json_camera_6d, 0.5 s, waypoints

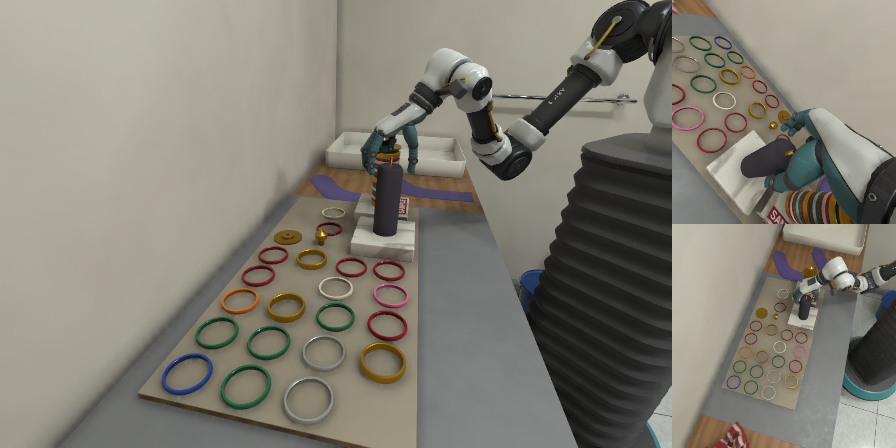R 121 -125 750, -1 90 44, -99 4 -11, 75, tips 15 2 125, 24 92 126, 6 92 126, -10 41 65, -21 40 59. Base. Camera 438, 2 -89 -45
{"arm": {"position": [0.121, -0.125, 0.750], "rotation": [0.115, 0.442, -0.890, -0.993, 0.038, -0.110], "gripper": 0.075, "thumb": [0.015, 0.002, 0.125], "index": [0.024, 0.092, 0.126], "middle": [0.006, 0.092, 0.126], "ring": [-0.010, 0.041, 0.065], "little": [-0.021, 0.040, 0.059]}, "base": [0.000, 0.000, 0.000]}

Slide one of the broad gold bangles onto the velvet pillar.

{"arm": {"position": [0.100, -0.076, 0.654], "rotation": [0.234, 0.281, -0.931, -0.972, 0.073, -0.222], "gripper": 0.076, "thumb": [0.015, 0.001, 0.125], "index": [0.024, 0.092, 0.125], "middle": [0.006, 0.092, 0.126], "ring": [-0.010, 0.041, 0.065], "little": [-0.021, 0.039, 0.060]}, "base": [0.000, 0.000, 0.000]}
